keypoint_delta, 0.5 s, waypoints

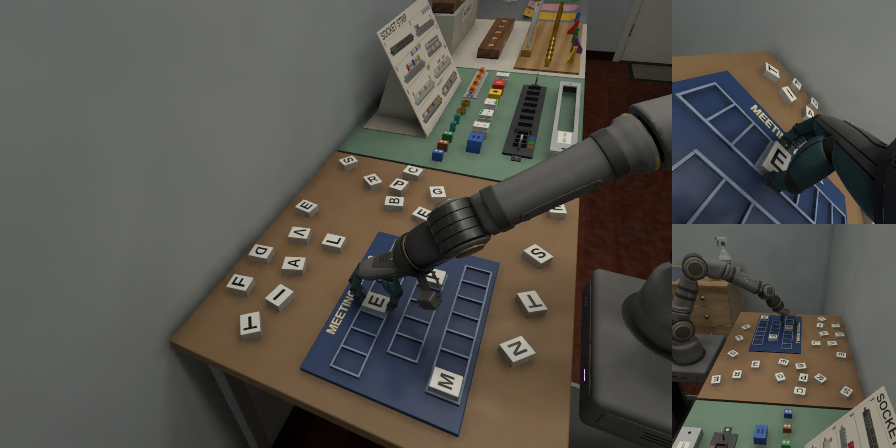R 32 529 417, 0 100 1, -90 0 44, 34, tips 12 16 104, 18 62 105, 3 63 105. Base. Camera 556, -4 65 76, 100 6 0

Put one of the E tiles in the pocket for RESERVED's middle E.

R500500500504499498496499502t500497500i500503500m500503500 B500500500
